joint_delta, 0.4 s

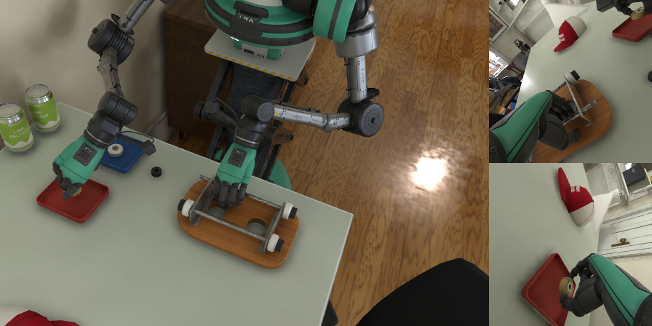R joints 45 28 -44 93 3 -83 26, 597 -209 48, 5 -46 -89, 100 8 1, 20, tips 15 22 124, 16 69 125, 6 45 63, -10 43 56, -22 42 50. L joints 16 27 -35 125 3 -85 43, 440 102 33, 0 -1 -100, -100 0 0, 23, tips 15 -28 124, 21 -66 125, 4 -66 125, -12 -66 122, -28 -68 109. Torso joints 222. Camera 1058 320 837, -66 -19 -73, -38 92 10

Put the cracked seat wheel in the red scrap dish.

R495498498492495512504485t502520495i502480494m500499500r500500500l500500500 L490503493487491516504510t500509501i500500500m500499501r500500500l500500500
